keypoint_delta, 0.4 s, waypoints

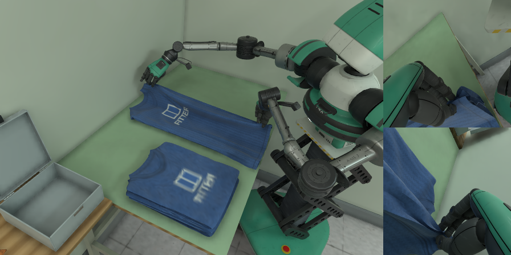R -147 678 1150, -40 90 17, -49 -5 -87, 2, tips 15 28 123, 21 46 124, 4 44 124, -12 46 121, -27 87 110. L 368 680 891, 0 100 0, -37 0 -93, 2, tips 14 -35 125, 20 -53 126, 2 -51 126, -12 -47 121, -28 -70 109. Base. Camera 792, 5 63 77, 100 -8 0

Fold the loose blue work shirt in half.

R489469473495498497499499506t501508498i499494498m500498499r500501501l500503499 L489468475502499502498499494t505469486i500518492m502509495r500499501l500503500 B500500500
